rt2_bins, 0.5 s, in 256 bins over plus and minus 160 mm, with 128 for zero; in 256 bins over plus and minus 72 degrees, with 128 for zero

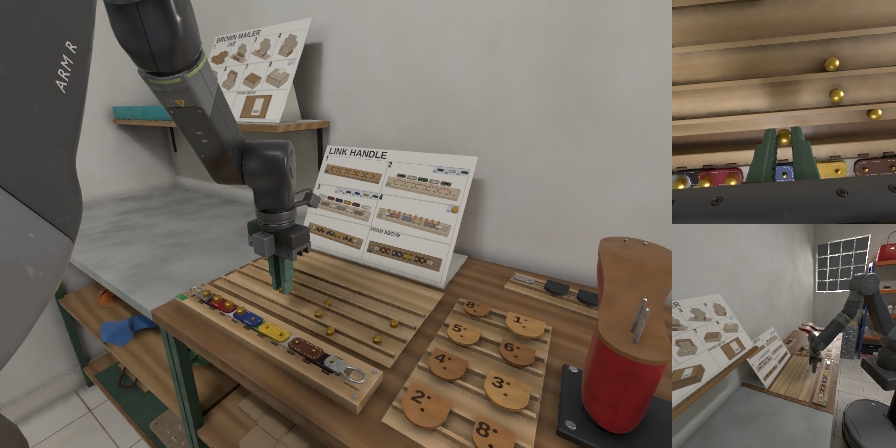R 550 -19 65, 1 0 -100, -45 -89 0, 14. Base. Camera 42 -203 381, 93 15 -35, 15 -99 -1

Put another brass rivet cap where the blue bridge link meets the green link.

0 85 153 120 128 128 128 237 128 128 128
